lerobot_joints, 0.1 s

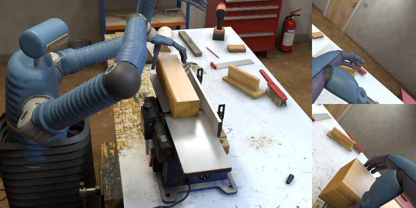R joints -37 146 81 119 82 -86 82, 607 -40 265, 17 -11 -98, 99 1 17, 116, tips 15 -27 139, 23 111 142, 6 111 142, -10 112 137. L joints 94 30 -30 105 55 -92 126, 759 116 484, 46 -86 -22, -80 -51 33, 116, tips 15 27 139, 23 -111 142, 6 -111 142, -11 -112 137. Torso joints 238. Camera 317 -1526 1037, 13 83 -55, 99 -16 0
{"right_j1.pos": -37.2, "right_j2.pos": 146.4, "right_j3.pos": 80.8, "right_j4.pos": 119.4, "right_j5.pos": 82.2, "right_j6.pos": -86.1, "right_j7.pos": 82.3, "right_grip.pos": 100, "right_thumb_x.pos": 15.0, "right_thumb_y.pos": -26.9, "right_thumb_z.pos": 138.7, "right_index_x.pos": 23.4, "right_index_y.pos": 110.5, "right_index_z.pos": 142.0, "right_middle_x.pos": 6.4, "right_middle_y.pos": 111.1, "right_middle_z.pos": 141.9, "right_ring_x.pos": -10.4, "right_ring_y.pos": 112.2, "right_ring_z.pos": 137.2, "left_j1.pos": 94.0, "left_j2.pos": 30.2, "left_j3.pos": -29.5, "left_j4.pos": 105.1, "left_j5.pos": 55.3, "left_j6.pos": -92.3, "left_j7.pos": 125.6, "left_grip.pos": 100, "left_thumb_x.pos": 15.1, "left_thumb_y.pos": 26.8, "left_thumb_z.pos": 138.8, "left_index_x.pos": 23.1, "left_index_y.pos": -110.9, "left_index_z.pos": 142.2, "left_middle_x.pos": 6.1, "left_middle_y.pos": -110.8, "left_middle_z.pos": 142.1, "left_ring_x.pos": -10.5, "left_ring_y.pos": -111.5, "left_ring_z.pos": 137.5, "t1.pos": 237.9}

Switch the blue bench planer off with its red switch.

{"right_j1.pos": -35.6, "right_j2.pos": 144.9, "right_j3.pos": 82.6, "right_j4.pos": 118.0, "right_j5.pos": 84.8, "right_j6.pos": -87.3, "right_j7.pos": 78.6, "right_grip.pos": 100, "right_thumb_x.pos": 14.9, "right_thumb_y.pos": -27.6, "right_thumb_z.pos": 138.2, "right_index_x.pos": 23.5, "right_index_y.pos": 110.5, "right_index_z.pos": 142.0, "right_middle_x.pos": 6.3, "right_middle_y.pos": 111.7, "right_middle_z.pos": 142.2, "right_ring_x.pos": -10.4, "right_ring_y.pos": 112.3, "right_ring_z.pos": 137.1, "left_j1.pos": 94.0, "left_j2.pos": 30.2, "left_j3.pos": -29.5, "left_j4.pos": 105.2, "left_j5.pos": 55.3, "left_j6.pos": -92.3, "left_j7.pos": 125.6, "left_grip.pos": 100, "left_thumb_x.pos": 15.1, "left_thumb_y.pos": 26.8, "left_thumb_z.pos": 138.8, "left_index_x.pos": 23.1, "left_index_y.pos": -110.9, "left_index_z.pos": 142.2, "left_middle_x.pos": 6.1, "left_middle_y.pos": -110.8, "left_middle_z.pos": 142.1, "left_ring_x.pos": -10.6, "left_ring_y.pos": -111.5, "left_ring_z.pos": 137.5, "t1.pos": 238.0}
